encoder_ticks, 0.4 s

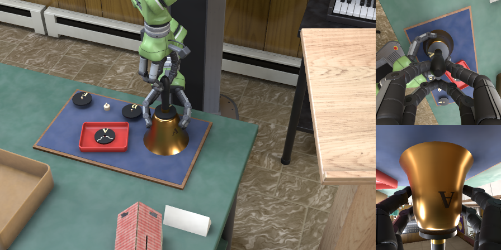R joints -23 -8 15 81 133 48 120, 595 -77 73, 81 -5 -58, 6 100 0, 79, tips 19 -49 147, 18 46 146, -18 40 147, -18 -43 147. L joints -30 39 25 39 133 131 -56, 585 -93 214, 0 0 -100, 78 -62 0, 18, tips 19 16 146, 18 -18 146, -18 -4 145, -18 5 145. Torso joints 789. Base. Camera 1614 -52 1065, -71 2 -70, 2 100 1
1781,1957,2217,2970,3564,2599,3418,79,19,-49,147,18,46,146,-18,40,147,-18,-43,147,1708,2497,2337,2496,3557,3538,1408,18,19,16,146,18,-18,146,-18,-4,145,-18,5,145,789,0,0,2048

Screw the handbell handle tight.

1780,1957,2215,2969,3560,2594,3424,64,19,-28,146,19,12,140,-17,13,141,-17,-12,141,1718,2427,2455,2444,3561,3530,847,3,19,-17,126,18,28,115,-18,36,111,-18,-36,111,789,0,0,2048
